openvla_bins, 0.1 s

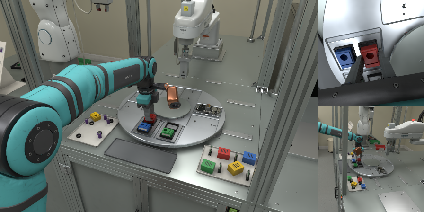R -39 38 1001, 8 81 58, 32 -57 76, 33. Base. Camera 647, 0 -84 -54

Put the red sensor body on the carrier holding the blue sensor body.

128 130 129 128 128 128 50 128 128 128
